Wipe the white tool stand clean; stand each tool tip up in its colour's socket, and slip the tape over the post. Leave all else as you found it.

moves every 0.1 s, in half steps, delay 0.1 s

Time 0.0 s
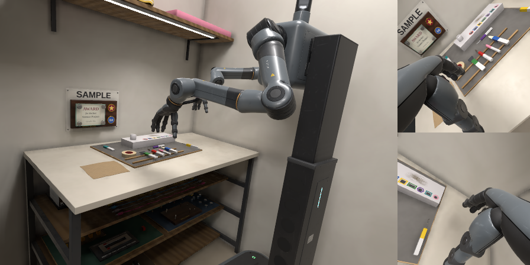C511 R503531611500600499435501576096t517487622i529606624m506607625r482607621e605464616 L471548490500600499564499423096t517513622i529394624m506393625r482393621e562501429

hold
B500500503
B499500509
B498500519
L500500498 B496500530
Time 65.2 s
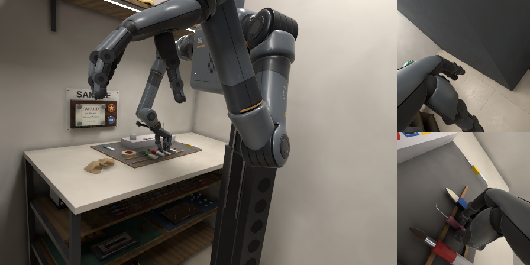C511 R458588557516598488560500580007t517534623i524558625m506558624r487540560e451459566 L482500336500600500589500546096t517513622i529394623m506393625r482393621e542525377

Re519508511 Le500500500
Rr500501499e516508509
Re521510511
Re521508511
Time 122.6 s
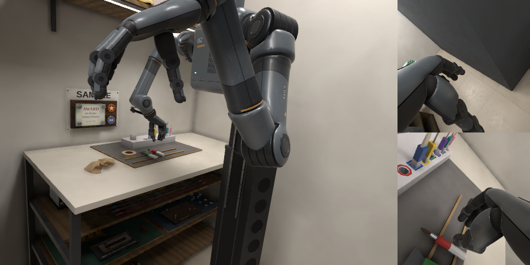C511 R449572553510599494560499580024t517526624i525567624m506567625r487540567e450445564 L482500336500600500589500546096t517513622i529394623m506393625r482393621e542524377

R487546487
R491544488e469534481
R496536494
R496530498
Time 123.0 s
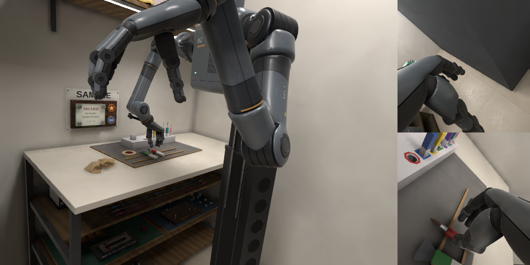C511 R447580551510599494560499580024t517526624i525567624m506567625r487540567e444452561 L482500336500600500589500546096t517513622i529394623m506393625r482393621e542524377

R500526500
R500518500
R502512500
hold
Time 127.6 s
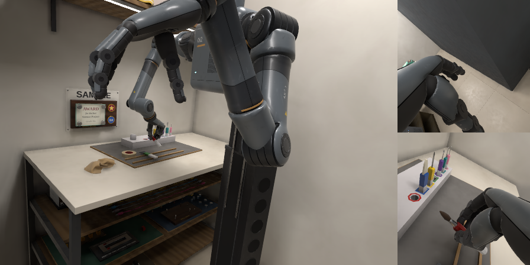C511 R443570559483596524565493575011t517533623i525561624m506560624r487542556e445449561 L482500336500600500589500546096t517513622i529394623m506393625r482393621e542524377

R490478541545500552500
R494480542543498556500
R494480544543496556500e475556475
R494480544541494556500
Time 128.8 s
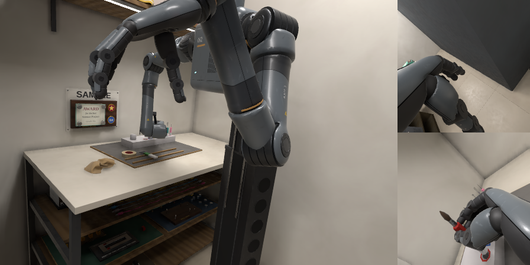C511 R431559585420510560560500580011t517533623i525561624m506560624r487542556e439474553 L482500336500600500589500546096t517513622i529394623m506393625r482393621e542524377

R485506513
R492502506
hold
hold
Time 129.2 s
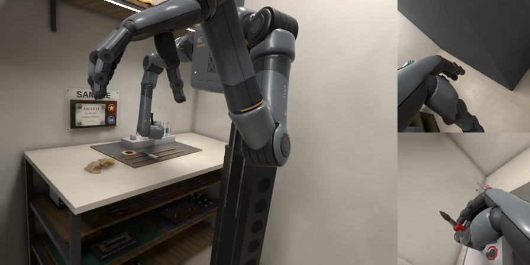C511 R427560588420510560560500580011t517533623i525561624m506560624r487542556e438475552 L482500336500600500589500546096t517513622i529394623m506393625r482393621e542524377

hold
R502502500500500498500
R502506498502502496500
R502510496506504494500
R502512496506504492500
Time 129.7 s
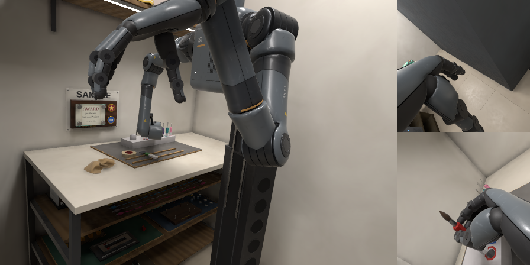C511 R427561588421511561561498579011t517533623i525561624m506560624r487542556e438475552 L482500336500600500589500546096t517513622i529394623m506393625r482393621e542524377

R502512498504504494500
R500510500
R500510500
R500508500
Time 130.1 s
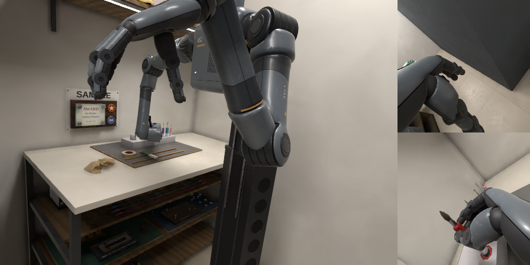C511 R427564588423512563562494578011t517533623i525561624m506560624r487542556e438478551 L482500336500600500589500546096t517513622i529394623m506393625r482393621e542524377

R500508500
R500508500
R500508500
R500510500t500513496i500494498r500501500
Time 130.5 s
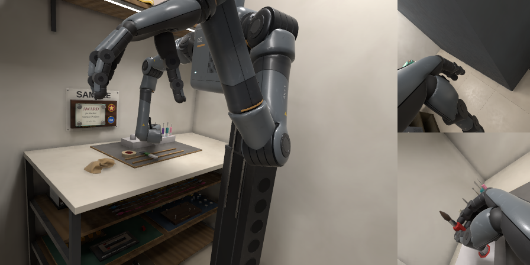C511 R427565588423512563562494578011t517533623i525561624m506559624r487542556e438480550 L482500336500600500589500546096t517513622i529394623m506393625r482393621e542524377

R500510500
R500510500
R500512500
R500512500
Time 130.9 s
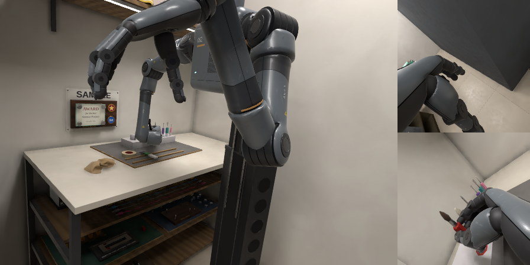C511 R427568588423512563562494578011t516533623i525561624m506560624r486543556e439482549 L482500336500600500589500546096t517513622i529394623m506393625r482393621e542524377

R502510500
R502510500e495508488
R500510500e491508484
R500508498e493508486
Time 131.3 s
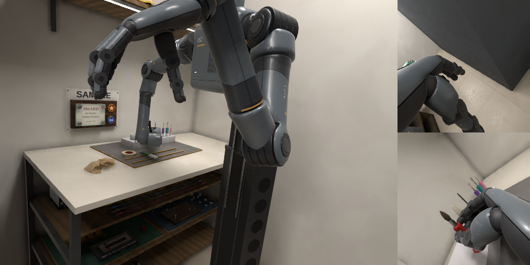C511 R427570587423512562562494578011t516533623i525561624m506560624r486543556e438484548 L482500336500600500589500546096t517513622i529394623m506393625r482393621e542524377

R500508500e496506490
R500508500
R500508500
R500508500
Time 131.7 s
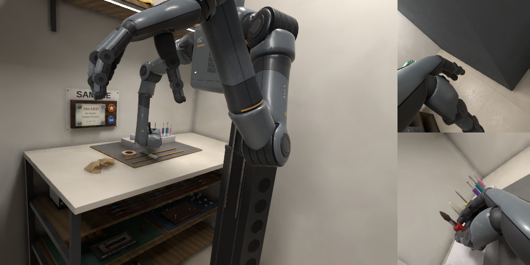C511 R427572587423512562562494578011t516533623i525561624m506560624r486543556e437486545 L482500336500600500589500546096t517513622i529394623m506393625r482393621e542524377

R500508500
R500500500
hold
R498500500
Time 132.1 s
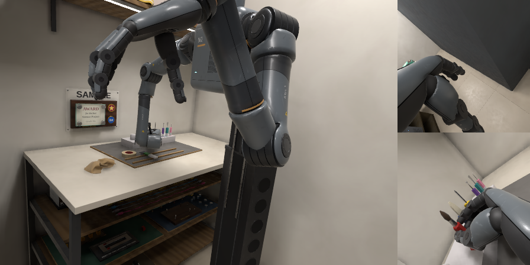C511 R427572588423512563562494578011t516533623i525561624m506560624r486543556e438487545 L482500335500600500589500546096t517513622i529394623m506393625r482393621e542524377

hold
hold
hold
hold
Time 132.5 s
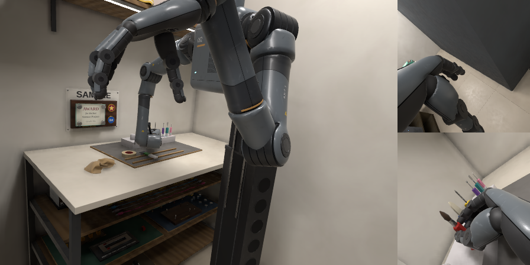C511 R427572588423512563562494578011t516533623i525561624m506560624r486543556e438486545 L482500336500600500589500546096t517513622i529394623m506393625r482393621e542524377

hold
Rt500506498i500497499m500496498
Rt499500500i500499500m500499500
Rt500499500i500501500m500501500
Rt500499500i500502500m500502500
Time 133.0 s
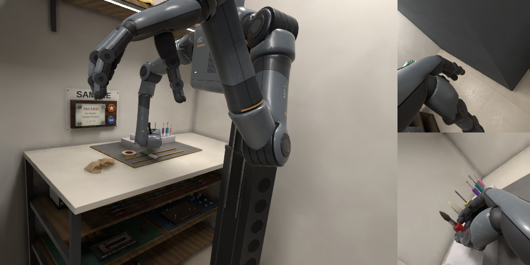C511 R427572588423512563562494578012t516532623i525561624m506560625r486543556e438486545 L482500336500600500589500546096t517513622i529394623m506393625r482393621e542524377

Rt500499500i500503500m500503500
Rt500498500
Ri500501500
Rt500499500
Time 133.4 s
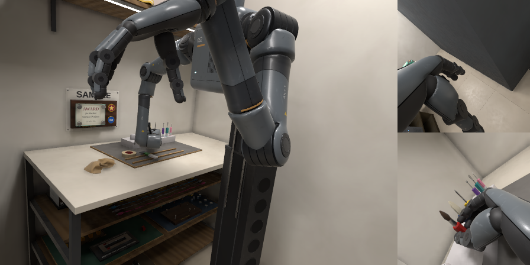C511 R427572588423512563562494578017t516530624i525564625m506563625r486543556e438487545 L482500336500600500589500546096t517513622i529394623m506393625r482393621e542524377

hold
hold
R504498496m500501500r500499502
R512496491r500499504
R521492483500500498500m500501500r500498506
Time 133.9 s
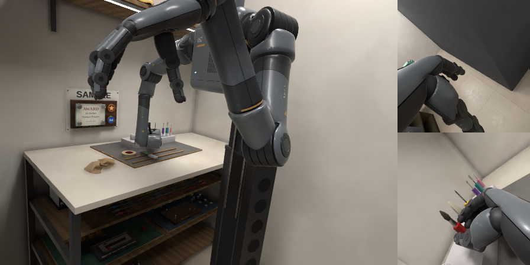C511 R428572587423512563562494578018t516529624i525564625m506564625r486543557e438486545 L482500336500600500589500546096t517513622i529394623m506393625r482393621e542524377

R531488472498500496500t501498500i500503500m500503500r500498506
R534486462494502490500t501494500i501506500m500506500r500499505
R532484458487506481500r500500504
R522486455478508469500t500496500
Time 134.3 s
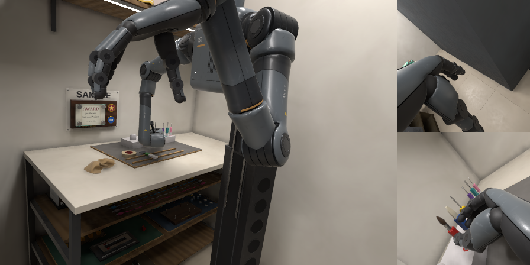C511 R433570582424517562562494578024t517527624i525567625m506567625r487540564e437484546 L482500336500600500589500546096t517513622i529394623m506393625r482393621e542524377

R512490455470508459500
R508494454466508452500
R508494452464508450500
R508492450459506448500
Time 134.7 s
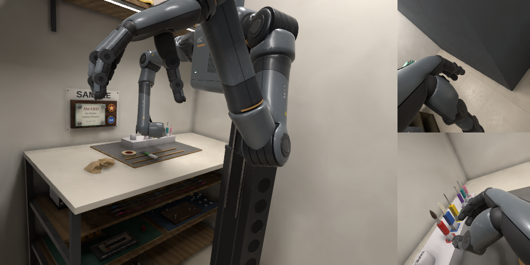C511 R437569572437550560565491576030t517523624i526570625m506570625r487541566e435471550 L482500336500600500589500546096t517513622i529394623m506393625r482393621e542524377

R508488450457506446500
R510488449453504446500
R511488447451502446500
R513488447449502446500
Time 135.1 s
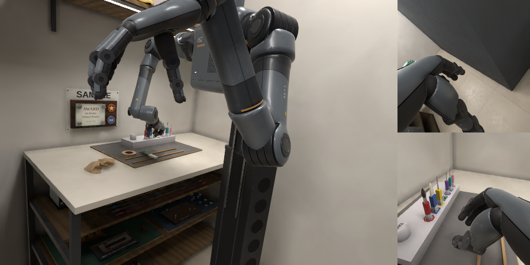C511 R441568560467586540564489576031t517523624i526570625m506570625r487541566e440454557 L482500336500600500589500546096t517513622i529394623m506393625r482393621e542524377

R514490449447500449500
R512496451450498456500
R510504457456498462500
R506516468469498473500
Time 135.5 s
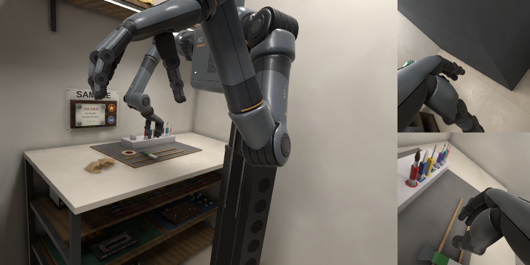C511 R445566547502600505561495579031t517523624i526570625m506570625r487541566e447445562 L482500336500600500589500546096t517513622i529394623m506393625r482393621e542524377

R501526478479500485500
R497528486490500492500
R498522494
R500512498
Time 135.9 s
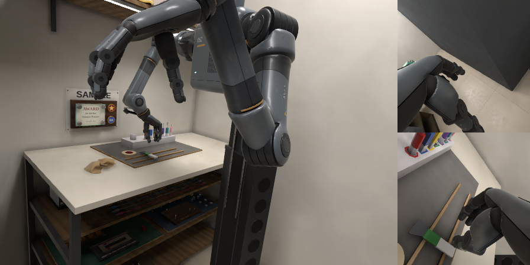C511 R446571541516598488560500580031t517523624i526570625m506570625r487541566e445447561 L482500336500600500589500546096t517513622i529394623m506393625r482393621e542524377

hold
hold
hold
hold
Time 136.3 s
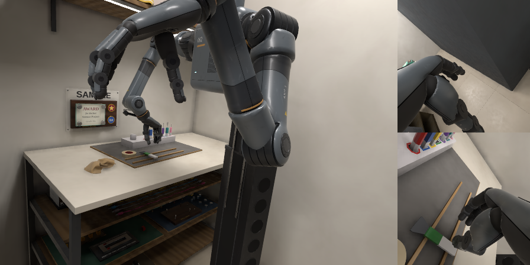C511 R446572541516598488560500580031t517523624i526570625m506570625r487541566e444449560 L482500336500600500589500546096t517513622i529394623m506393625r482393621e542524377

hold
R498510498
R496522494
R493536488
R489546487e467536472
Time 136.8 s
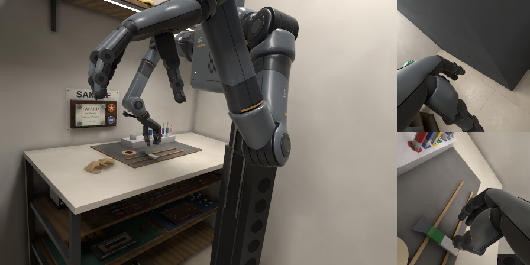C511 R445574540516598488560500580031t517523624i526570625m506570625r487541566e443450559 L482500336500600500589500546096t517513622i529394623m506393625r482393621e542524377

R491546488e469534473
R494536494e483528483
R500530498
R502524500
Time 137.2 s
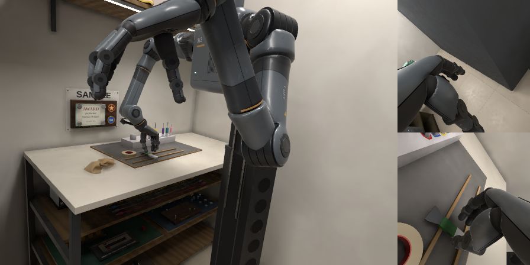C511 R443584538516598488560500580031t517523624i526570625m506570625r487541566e437458555 L482500336500600500589500546096t517513622i529394623m506393625r482393621e542524377

R502518502
R500512502
hold
R500502498
